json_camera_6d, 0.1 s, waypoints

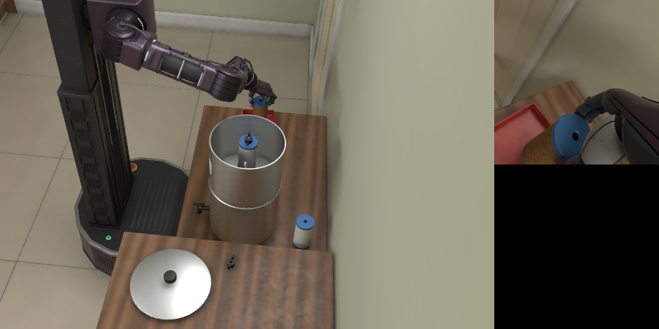R 48 -216 2034, -4 67 74, 97 -15 19, 46, tips 12 9 104, 20 68 105, 5 68 105, -9 35 47, -18 35 43. Base. Camera 1368, 4 -67 -74
{"arm": {"position": [0.048, -0.216, 2.034], "rotation": [-0.237, -0.725, 0.646, 0.970, -0.148, 0.190], "gripper": 0.046, "thumb": [0.012, 0.009, 0.104], "index": [0.020, 0.068, 0.105], "middle": [0.005, 0.068, 0.105], "ring": [-0.009, 0.035, 0.047], "little": [-0.018, 0.035, 0.043]}, "base": [0.000, 0.000, 0.000]}

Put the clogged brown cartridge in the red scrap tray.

{"arm": {"position": [0.047, -0.208, 2.043], "rotation": [-0.236, -0.728, 0.643, 0.971, -0.147, 0.189], "gripper": 0.031, "thumb": [0.012, 0.025, 0.102], "index": [0.019, 0.060, 0.104], "middle": [0.005, 0.059, 0.103], "ring": [-0.009, 0.035, 0.047], "little": [-0.018, 0.035, 0.042]}, "base": [0.000, 0.001, 0.000]}
